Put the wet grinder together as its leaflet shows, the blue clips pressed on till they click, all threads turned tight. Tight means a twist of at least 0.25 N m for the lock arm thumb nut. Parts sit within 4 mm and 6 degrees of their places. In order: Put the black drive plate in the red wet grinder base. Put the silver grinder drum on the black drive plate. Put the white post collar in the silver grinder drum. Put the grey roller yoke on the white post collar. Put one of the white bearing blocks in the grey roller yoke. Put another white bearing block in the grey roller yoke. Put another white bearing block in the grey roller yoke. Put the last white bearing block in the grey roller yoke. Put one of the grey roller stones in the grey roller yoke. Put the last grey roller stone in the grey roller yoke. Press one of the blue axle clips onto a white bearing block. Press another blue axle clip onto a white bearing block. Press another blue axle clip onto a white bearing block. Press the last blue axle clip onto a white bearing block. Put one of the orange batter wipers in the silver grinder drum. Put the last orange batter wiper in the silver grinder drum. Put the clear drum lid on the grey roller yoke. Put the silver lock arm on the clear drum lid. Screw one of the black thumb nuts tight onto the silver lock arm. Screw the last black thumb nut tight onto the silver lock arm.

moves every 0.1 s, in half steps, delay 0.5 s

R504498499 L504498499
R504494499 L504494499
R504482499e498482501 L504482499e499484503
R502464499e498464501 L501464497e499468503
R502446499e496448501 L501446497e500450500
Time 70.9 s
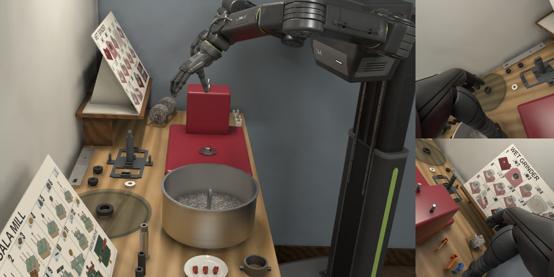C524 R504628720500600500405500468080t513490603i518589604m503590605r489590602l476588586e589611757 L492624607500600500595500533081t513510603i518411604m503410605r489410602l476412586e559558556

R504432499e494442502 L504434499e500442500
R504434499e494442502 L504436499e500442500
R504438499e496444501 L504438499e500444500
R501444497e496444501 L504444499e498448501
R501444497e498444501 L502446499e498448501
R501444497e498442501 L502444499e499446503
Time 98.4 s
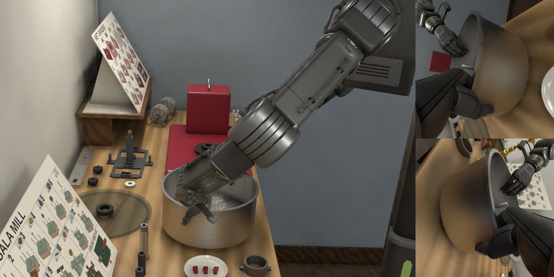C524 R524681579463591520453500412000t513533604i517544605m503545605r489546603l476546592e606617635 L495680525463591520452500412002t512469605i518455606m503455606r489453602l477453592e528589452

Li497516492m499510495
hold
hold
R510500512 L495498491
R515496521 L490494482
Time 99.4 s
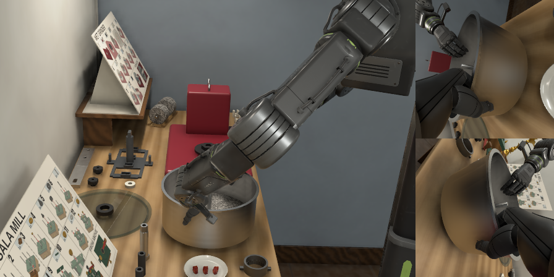C524 R525680580463591519453500412000t513535603i519545605m504545606r490547603l477547593e607617635 L495681525463591520451500413000t512464604i517454605m501454606r490453603l476452592e528589452

R511418513t503525484m499487493r502491496l500493498 L496412489
R508408512 L495404489
R507406515501504502500 L495402489
R506412513 L495410489
R508426512 L496422489
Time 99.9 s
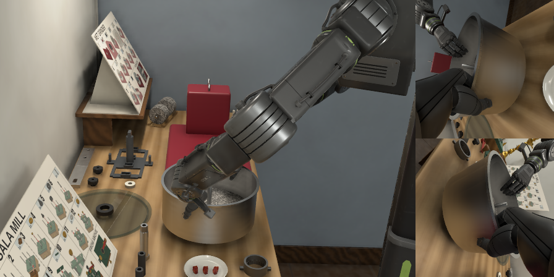C524 R525674581463591519454500411000t514539602i519549607m505549607r488551604l477551593e608615639 L495674524464591520450500413000t513459603i518449607m501449608r489448604l476448593e527583449

R510446505 L498444482
R511464501r501491496 L499462477
R511478501
hold
L496486489
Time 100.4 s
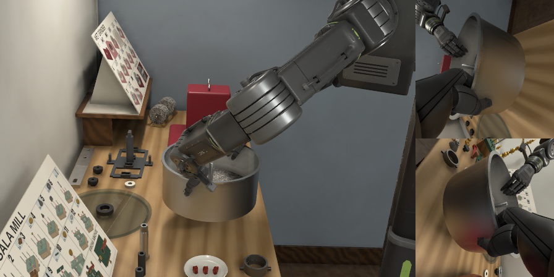C524 R525658581463591519454500411000t514540602i519550607m502550607r489551604l477551593e607611643 L495658524464591520450499413000t514459603i518449607m502449608r489448604l476448593e527573444

hold
hold
hold
B501497500
L496488489 B504490500
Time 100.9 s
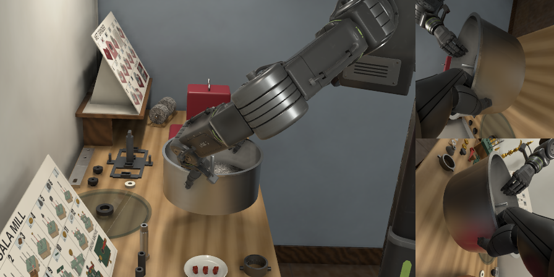C524 R526654579463591519454500411000t514540602i519550607m502550607r489551604l477551593e606612643 L495654522464591520450500413000t514459603i518449607m502449608r489448604l476448593e528571442

B509480500
B514469500
B519458500
Rr501492497 B522450500
B525445500
B527441500
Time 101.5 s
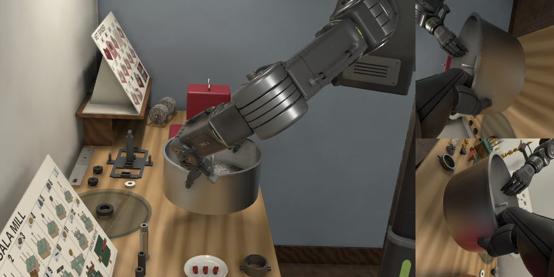C524 R526654581463591520454501411000t514540602i519550607m502550607r489552604l477551593e606611647 L495654524464591521450500413000t514459603i518449607m502449608r489448604l476448593e528571446

B527440500
B526440500
B525443500
B524447500
B521454500
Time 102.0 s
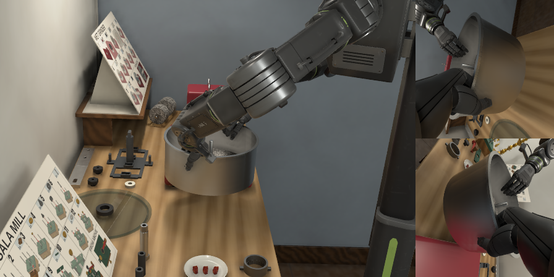C524 R525654610463591519454500411000t514540602i519550607m502550607r490552604l477552593e605611676 L494654553464591520450499413000t514459603i518449607m502449608r489448604l476448593e527571476

B517463500
B512473500
B507483500
hold
hold
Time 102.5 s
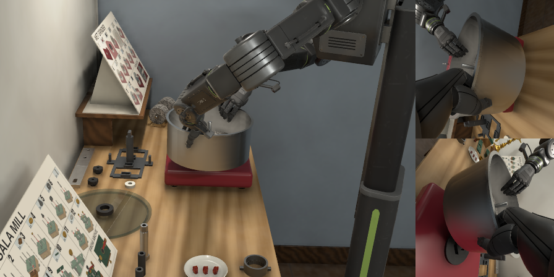C524 R524654643463591519454500411000t514540602i519550607m502550607r490552604l477552593e604612708 L493654585464591520450499413000t514459603i518449607m502449608r489448604l476448593e526571507

hold
hold
hold
hold
hold
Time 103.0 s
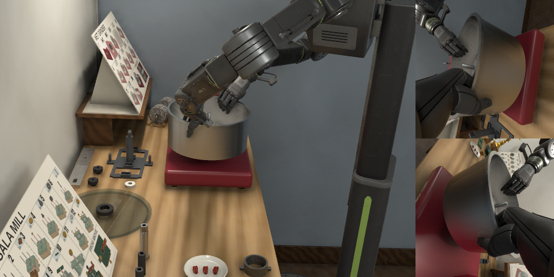C524 R524654654463591519454500411000t514540602i519550607m502550607r490552604l477552593e604612717 L493654597464591520450499413000t514459603i518449607m502449608r489448604l476448593e526571516

hold
hold
hold
hold
hold
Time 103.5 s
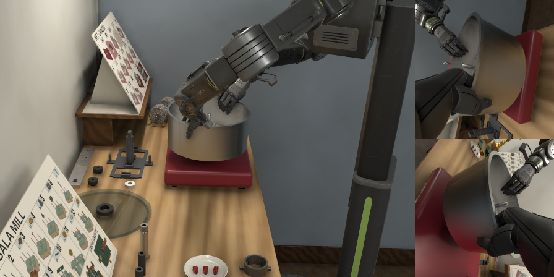C524 R523654653463591519454500411000t514540602i519550607m502550607r490552604l477552593e604612717 L492654596464591520450499413000t514459603i518449607m502449608r489448604l476448593e526571516

R508496520500500500500 L508494520500500500500
R511492536 L511492536
R515488554 L516488552
R517480560 L514480557
R515480554 L511478549
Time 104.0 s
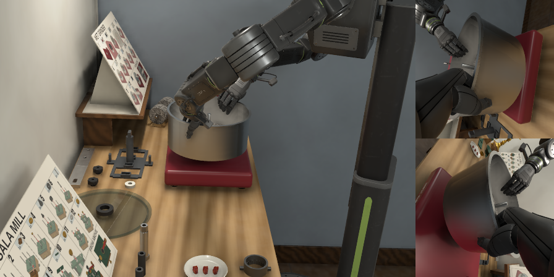C524 R523654653463591519454500411000t514540602i519550607m502550607r490552604l477552593e604612717 L493654596464591520450500413000t514459603i518449607m502449608r489448604l476448593e526571516

R513482542 L509480537
L506482519
L504484507
R506486505
hold
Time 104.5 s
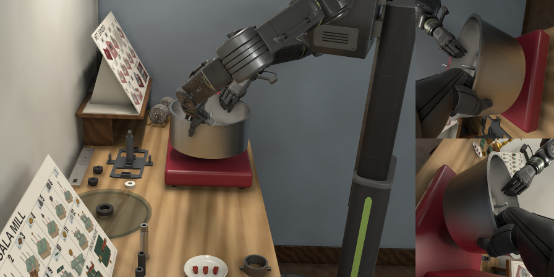C524 R525654661464591519455501411000t514539602i519549607m502549606r490550603l477550593e607607723 L494655604465591520449499414000t514460603i518450607m502451608r490449604l477449593e522573520

hold
hold
R506488506 L501486496
R507488510 L498488492
R511488513 L496488487
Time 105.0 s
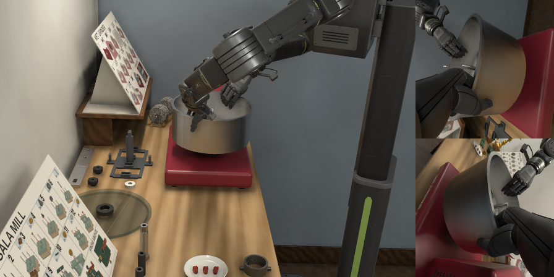C524 R526654664464591519455501411000t514539602i519549607m502549606r490550603l477550593e608605725 L495654608465591520449499414000t514460603i518450607m502451608r490449604l477449593e521574522

R512488517 L493488483
R504498499500500500500 L506496500500500500500
hold
L505496503
hold
Lt503470481i499521490m502514493r500507497
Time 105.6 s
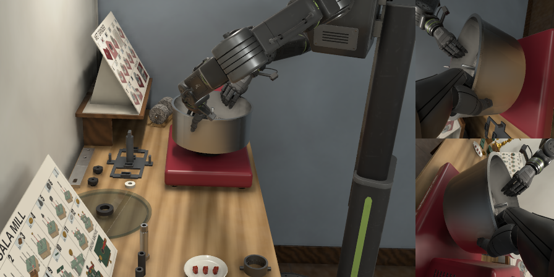C524 R526653665464591519455500411000t514540602i519550607m502549607r490551603l477551593e608605725 L495654608465591520449500414000t514459603i518450607m502450608r490449604l477449593e521574521

L504486499
R507486502
R508490506 L500488494
R507492508 L497490490
R503492510 L493490490
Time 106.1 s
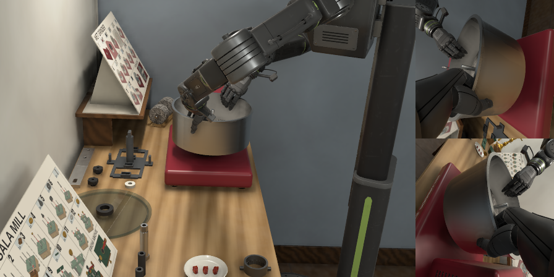C524 R526655664465592519456501410000t515539602i519549607m502548606r490549603l477549593e608605725 L496655608465592520448499414000t514461603i516451606m501451607r489450603l477450593e521575522

R500490508 L491490490
R504498501500500500500 L504496501500500500500
L509496501
hold
R506488500
hold
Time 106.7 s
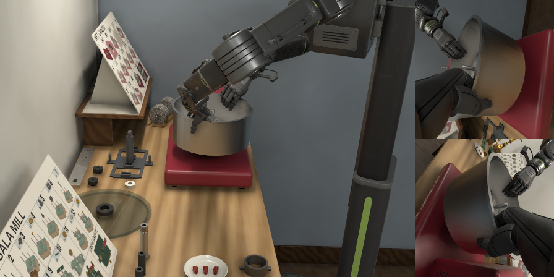C524 R526655665464592518456501410000t515539602i519549607m502549606r490550603l477549593e608605725 L495656608466592520448499415000t513460603i515450606m501450608r489449603l476449593e521575522

hold
hold
R505488503 L501488496
R509488508 L498488492
R510488512 L496486487
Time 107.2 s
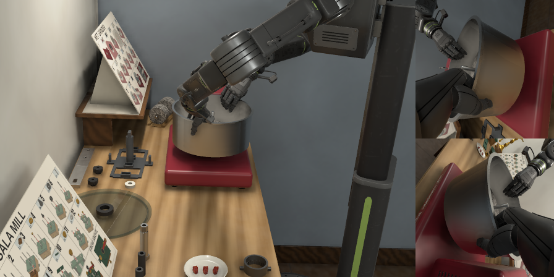C524 R526657665465592518457502410000t515538602i519549607m502548606r490549603l477549593e607605724 L496657608466592520447499415000t513460603i515451606m501451608r489450603l476450593e521576523

R512486517 L495486483
R504498499500500500500 L506498500500500500500
L506498505
hold
hold
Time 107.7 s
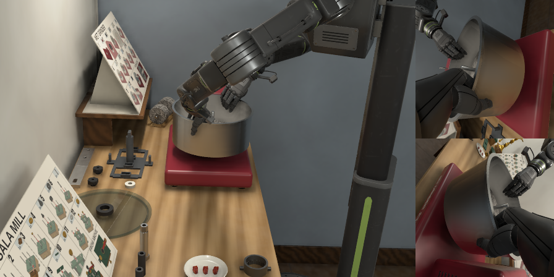C524 R526657665465592518457501410000t515539602i519549607m502548606r490549603l477549593e608605725 L496657608467592520447499415000t513460603i515450606m501451608r489450603l476450593e521576523

hold
L504486499
R508486504 L503486495
R512486513 L495486485
R516486518499504503500 L490484480
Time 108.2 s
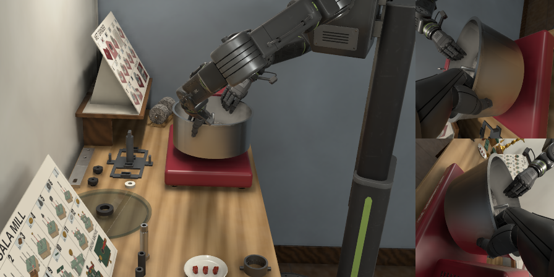C524 R526658665466592518458502409000t515538602i519549607m502548606r490549603l477548593e607605724 L496658608468593520446499416000t514460604i515450606m501451608r489450603l477451593e521577523

R517484515501508502500 L481482481501502502500
R518482511501514502500 L475480487501506504500
R518482505501520502500 L464480492501512504500t504475482i502525489m504517491
R519486500501524502500 L461482496501516502500
R518488498501524502500 L461482497501514502500
R520490498500522500500 L468484498501514502500
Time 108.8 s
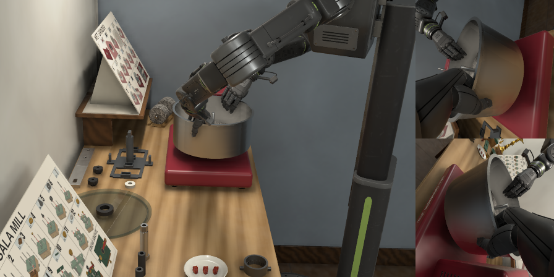C524 R527657665465592517458501409000t515541601i519551607m502550607r490551603l477550593e608605725 L496658607468593520445499416000t514458603i515448607m501449608r488448604l476449593e521576523

R524490497501524502500 L468484499501514504500
R528490495501524502500 L469486501501516502500
R529490493501524502500 L471486501501514502500t502477484
R528490495501524502500 L473486502501514502500
R525490494500522500500 L473486502501512502500
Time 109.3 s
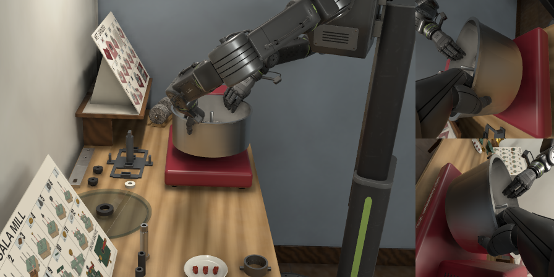C524 R529656663467592521448501415000t515543601i519553607m502552607r490553604l476552593e611608721 L491657609470592524435499424000t516455601i516446607m506447609r488446604l477447594e519578527

R527492494500524500500 L471486503501514504500
R526490490501524502500 L470486505501516504500
R526490490501526502500 L470484505501516502500
R527490492501524502500 L472484505501514502500
R527490492501522502500 L475484506501512502500
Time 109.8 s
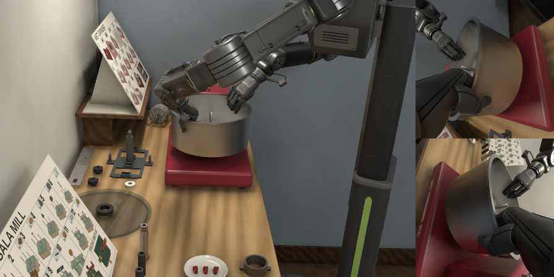C524 R532656660471592526437501422000t515543601i519553607m502552607r490553604l477552593e615613716 L487657611474592528425499434000t516455601i517446607m506447608r488446604l477447594e516581532

R526492488501524502500 L473486506501514504500e480496531
R525492486501524502500 L471486509501514502500
R524490488498522501500 L473484506501512502500
R523490493498518501500 L478484503501508502500
hold
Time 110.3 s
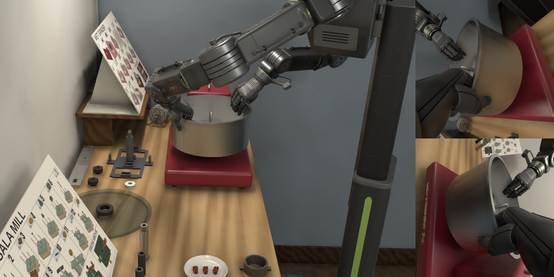C524 R535656656475592530426502433000t515543601i519553607m502552607r490553604l477552593e619617709 L483657615479592532416499446000t516455601i517446607m506447608r488446604l477447594e513582538

R518490503501508502500 L486484494
hold
hold
R514492506
hold
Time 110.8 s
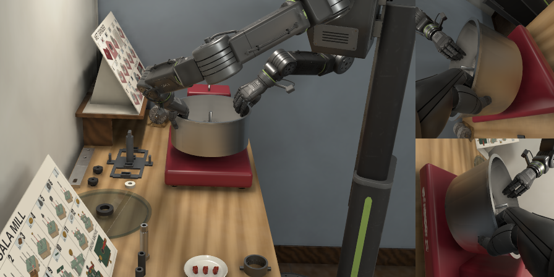C524 R537656653479592532419501442000t515543601i519553607m502552607r490553604l477552593e621620703 L481657618482592534411499455000t516455601i517446607m506447608r488446604l477447594e510583544

R513496507 L487486492
R513498508499504503500 L486488494499496504500
R511502509 L484490495
R512504511499504504500 L484492495
R511506509 L485494492
R513506508 L487498492
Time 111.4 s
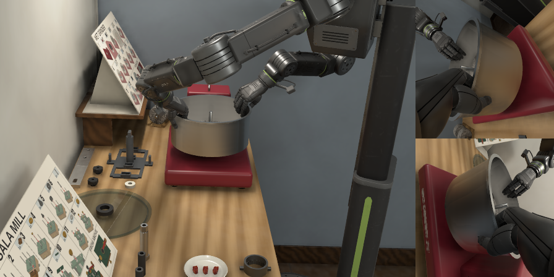C524 R537656653479592532419501442000t515543601i519553607m502552607r490553604l477552593e621620703 L481657618482592534410499456000t516455601i517446607m506447608r488446604l477447594e510583544

R514508506 L489500491
R514512506 L487504492
R503498501500500500500 L503498501500500500500
hold
hold
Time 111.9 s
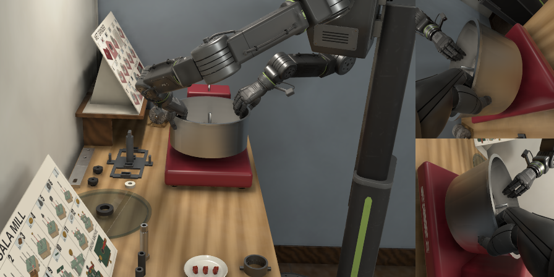C524 R537658654477592532419500442000t515543601i519552607m502552607r490553604l477552593e622620703 L480658619481592534410498456000t516455601i517446607m506447608r488446604l477447594e510583546

hold
Rm502487494r500494498l501494498 Lt502474483i500523490m498515493r501507497
hold
hold
R508496506l500495499 L497494497
